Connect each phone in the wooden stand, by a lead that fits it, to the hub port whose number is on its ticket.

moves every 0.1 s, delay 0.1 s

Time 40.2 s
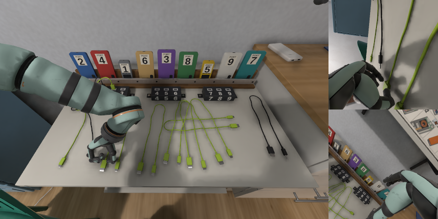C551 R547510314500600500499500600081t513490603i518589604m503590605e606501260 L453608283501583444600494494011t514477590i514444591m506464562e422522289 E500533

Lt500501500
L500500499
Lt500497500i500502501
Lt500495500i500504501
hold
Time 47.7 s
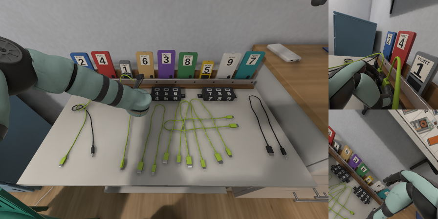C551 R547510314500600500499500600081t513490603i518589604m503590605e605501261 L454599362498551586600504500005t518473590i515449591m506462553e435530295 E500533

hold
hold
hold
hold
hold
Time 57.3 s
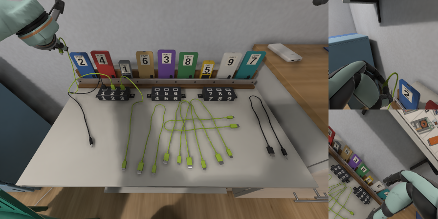C551 R547510314500600500499500600081t513490603i518589604m503590605e606501260 L412556361508578562598505481002t515472590i515452592m506463553e393510267 E500533

L500514537513489498500
L501515527508493499500
L501514517
L501508507502500500500
L501503501
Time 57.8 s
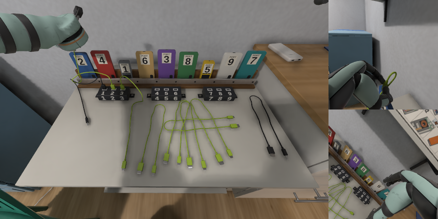C551 R547510313500600500499500600081t513490603i518589604m503590605e606501260 L411563380498566575600504499002t515472590i516452591m506463553e405518281 E500533

L500500499t501493497i501506496m500499500
Lt501496499i501504498
hold
L500499499503500500500
L499499499506500499500
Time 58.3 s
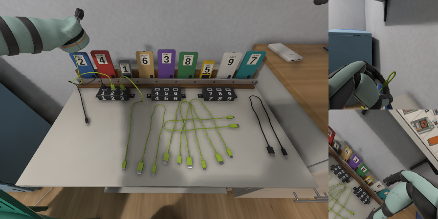C551 R547510314500600500499500600081t513490603i518589604m503590605e606501260 L412564380498565576600504499003t515472590i516452591m506462553e405519281 E500533

L499500499507500498500
L500500498508500498500
L500500498506500499500
L500501499
L500502499
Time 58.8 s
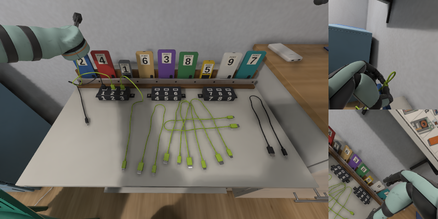C551 R547510314500600500499500600081t513490603i518589604m503590605e606501260 L411564381499556583600502499003t515472590i516452591m506462553e403521281 E500533

L500502499
L500502500
L500502500t500495498e506500504
L500501500t500494497i500505497e506500504
Lt500493497i501506497
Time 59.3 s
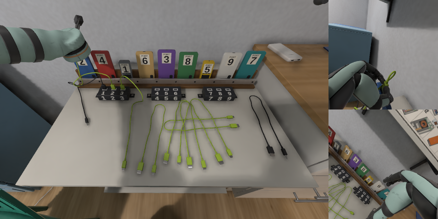C551 R547510314500600500499500600081t513490603i518589604m503590605e606501260 L411565381499555583600502499003t515472590i516452591m506462553e404521281 E500533

Lt500492497i501508496
Lt501491496i502509495
Lt501490495
hold
L500501499t501485492i502514491
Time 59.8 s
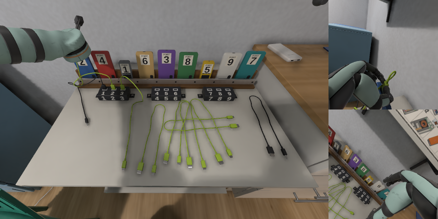C551 R547510314500600500499500600081t513490603i518589604m503590605e606501260 L411566381499555583600502499003t516472590i517452591m506462553e404521281 E500533

L501503499t501484491i502515490
L500506499t501483491i502516490
L499507500
L499506500
hold
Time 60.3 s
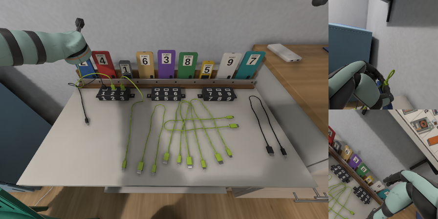C551 R547510314500600500499500600081t513490603i518589604m503590605e606501261 L411567381499555583600502499003t516472590i516452591m506462553e404522282 E500533

L500504500
hold
L500505501
hold
hold
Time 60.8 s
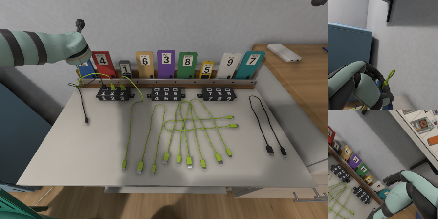C551 R547510314500600500499500600081t513490603i518589604m503590605e605501261 L411568382499555583600502499003t517472590i516452591m506462553e404522282 E500533

hold
L500503500
hold
hold
hold
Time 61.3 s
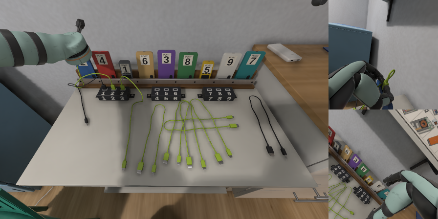C551 R547510314500600500499500600081t513490603i518589604m503590605e605501261 L411568381499555583600502499003t517472590i516452591m506462553e404522282 E500533

L500504500500500500500
L500507500502500500500
L500508500503500500500
L500508500
L500508501
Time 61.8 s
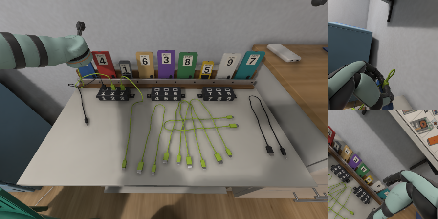C551 R547510314500600500499500600081t513490603i518589604m503590605e605501261 L411568382499553585600502500002t517472590i516452591m506462553e404523283 E500533

L500508501
hold
L500508501
hold
L499508501
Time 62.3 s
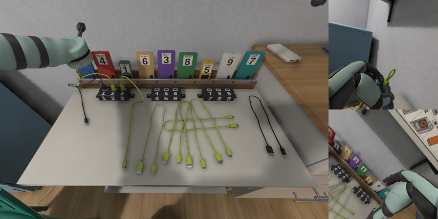C551 R547510314500600500499500600081t513490603i518589604m503590605e605501261 L411569382499552585600502500002t518472590i516452591m506462553e404523283 E500533

hold
hold
hold
hold
hold
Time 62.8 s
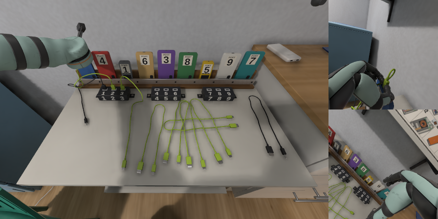C551 R547510314500600500499500600081t513490603i518589604m503590605e605501261 L411569382499552585600502499002t518472590i516452591m506462553e404523283 E500533

L500508501
L500509501
hold
L500509501
hold
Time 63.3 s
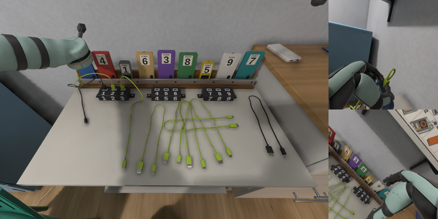C551 R547510314500600500499500600081t513490603i518589604m503590605e605501261 L411569382499552585600502499002t518472590i516452591m506462553e404524283 E500533

hold
L499509501
L499510501
hold
hold
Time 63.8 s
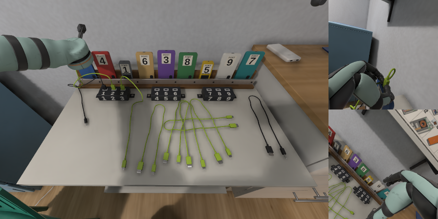C551 R547510314500600500499500600081t513490603i518589604m503590605e605502262 L411570382499552585600503499002t518472590i516452591m506462553e404524283 E500533

hold
L499501501t499484491
Lt498489495i501510494m500501503
L500502500t497498499i499499499m500502506
L500502500t497504501i499494500m500500506
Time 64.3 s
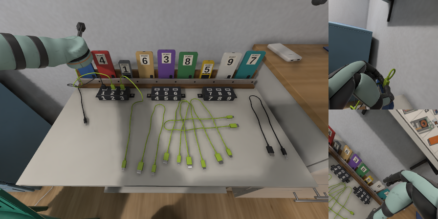C551 R547510314500600500499500600081t513490603i518589604m503590605e605501261 L411569381499553585600502499002t517472590i515452591m506463554e404523282 E500533

Lt497505501i499493501m500501506
Li499493502
Lt499502500i499493502
Li498493502m500499501
Li498493502
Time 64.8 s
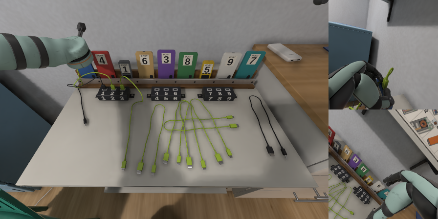C551 R547510314500600500499500600081t513490603i518589604m503590605e605501260 L411569381499553585600503499008t514476591i515447590m506464562e404523282 E500533

L498500499499500499500
L498495499495500498500i499494503
L497490500490499498500
L498486501488499499500
L500486500490500499500i500502500
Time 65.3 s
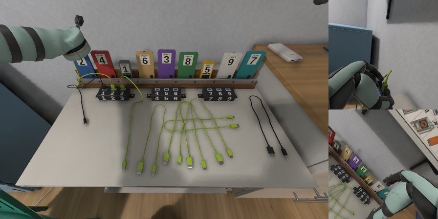C551 R547510314500600500499500600081t513490603i518589604m503590605e606501260 L411567381500561579600500500012t514477591i514440593m506463562e405521281 E500533

L500490499494500499500i501504499
Li501504499
Li500503499
hold
hold
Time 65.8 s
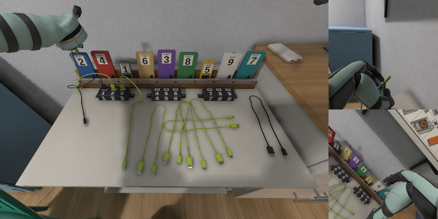C551 R547510314500600500499500600081t513490603i518589604m503590605e606501260 L411564381500567574600499500010t514477591i514445592m506463562e406519282 E500533

hold
L501499498
hold
hold
hold
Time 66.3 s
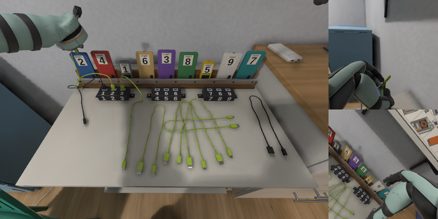C551 R547510314500600500499500600081t513490603i518589604m503590605e606501260 L411564381500567574600499500010t514477591i514445592m506463562e406519282 E500533

L501497499t501497500i501504500
L502496499t501496500i501505500
Li501505500
Lt500497500i500506500
L500498499i500505500
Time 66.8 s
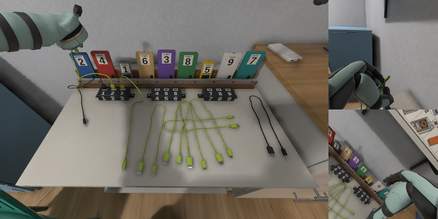C551 R547510314500600500499500600081t513490603i518589604m503590605e606501260 L412564381500567574600499500004t515473591i515450592m506463562e407519282 E500533

Lt500498500i501506500
Lt500497500i501505499
Lt500496500i501505499
Lt500496500i501505498
L500500498t500495500
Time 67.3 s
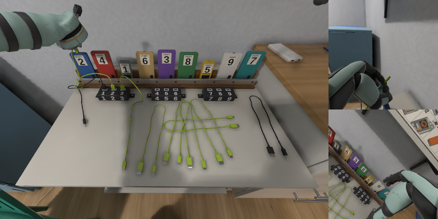C551 R547510314500600500499500600081t513490603i518589604m503590605e606501260 L412563381500567574600499500000t515470591i516456592m506463562e407519282 E500533

L500504498t500500499i500501499
L499507499t501494496i501507495m500500499
L499510499t501487492i502513490m500500497
L499511499t502482489i504517487
Lt502483491i503516489m500500497
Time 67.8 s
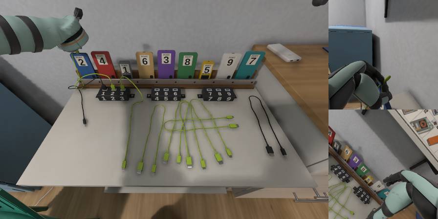C551 R547510314500600500499500600081t513490603i518589604m503590605e605501261 L411565382500566575600500500000t516468589i517458590m506463560e406520283 E500533

Li503514492m500500497
L499510501
Lm500500497
L500511501
Lm500500498
Lm500500498
L499510502
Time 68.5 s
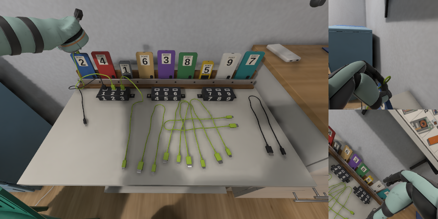C551 R547510314500600500499500600081t513490603i518589604m503590605e605502262 L411565382500566575600499500000t516466588i517460589m506463555e406521284 E500533

Lm500499498
hold
hold
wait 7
L500511501
hold
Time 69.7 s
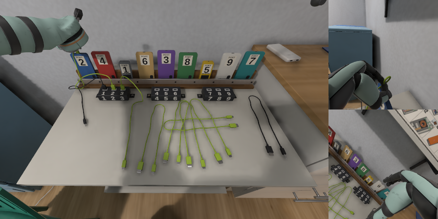C551 R547510314500600500499500600081t513490603i518589604m503590605e605502262 L411565382500567575600499500000t516466588i517460589m506462553e406521283 E500533

hold
L500510501
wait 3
L499503501t501487494i503511493m500500501
L500505501t499496499i500501499m499500503
Lt498508502i498488502m500503506
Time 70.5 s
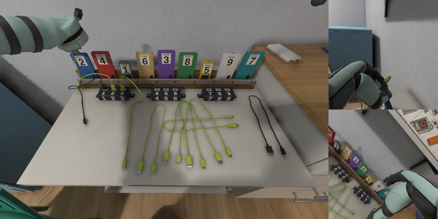C551 R547510314500600500499500600081t513490603i518589604m503590605e605501261 L411565382501567574600499500000t516466588i517460589m506462553e406520283 E500533

L500505498t498513502i498485502m500501508
L499502489499500500500t497515503i497482503
L499499478497499499500t496515503i497484503
L500494466490498496500t495512502i499495501m500500502
L499490459483496493500t498504500i500501500
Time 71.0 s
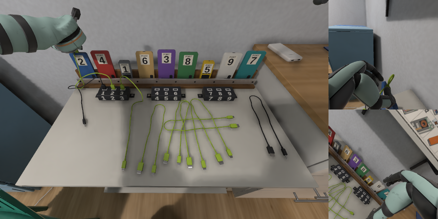C551 R547510314500600500499500600081t513490603i518589604m503590605e606501260 L411565376501568573600499501014t515479590i514441591m506463561e403518279 E500533

L500491456479495492500t500498500
L501496458476494492500t501496500
L503506462475493492500
L506516466475493493500
L508524469475493494500
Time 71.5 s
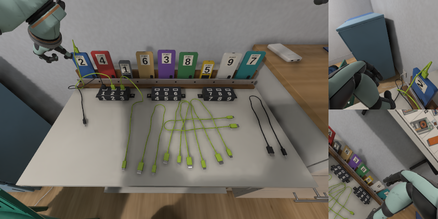C551 R547510314500600500499500600081t513490603i518589604m503590605e606501260 L412564354506590543598487513015t514481591i514441591m506463562e400510272 E500533

L509531471475492494500
L509534472475492495500
L509535473475493495500
L510535474475493496500
L510536475476493497500
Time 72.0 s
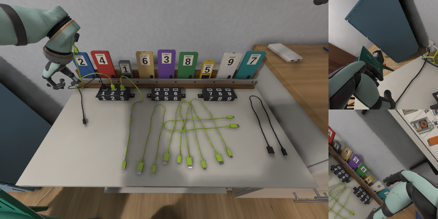C551 R547510314500600500499500600081t513490603i518589604m503590605e606501260 L417582337513599500594487533015t514480591i514441591m506463563e405514279 E500533

L509534476477493498500
L508530478480494499500
L507524482488496499500
L505517485494498500500
L502508490
